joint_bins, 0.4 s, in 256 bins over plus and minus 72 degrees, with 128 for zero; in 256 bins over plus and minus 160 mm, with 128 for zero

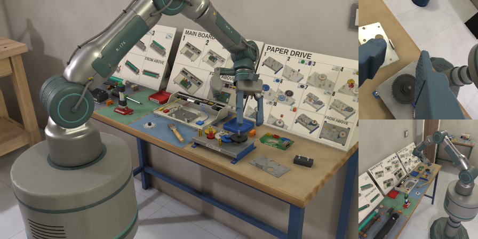R joints 41 48 87 -34 81 -43, 325 -438 130, -72 -12 -68, -27 96 12, 45. Torso joints 219. Base. Camera -819 -651 741, 83 31 -46, 32 -94 -6

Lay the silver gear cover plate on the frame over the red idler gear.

141 135 111 155 140 147 127 128 128 128 128
